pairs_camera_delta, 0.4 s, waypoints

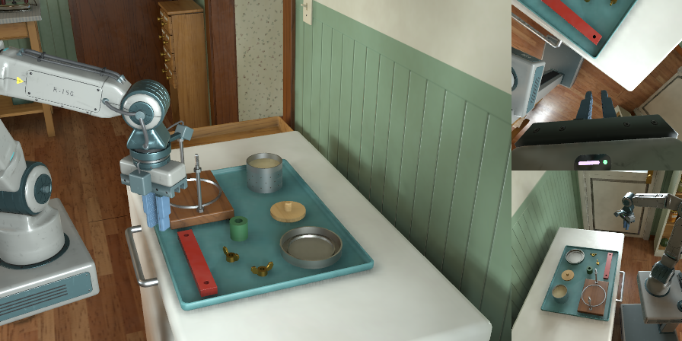R -176 92 1109, 2 89 45, 86 21 -46, 16. Camera 826, -2 -89 -45

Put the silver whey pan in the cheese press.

position x=+98 y=+4 z=+111 rotation rx=-0.3 ry=-17.9 rz=-8.9
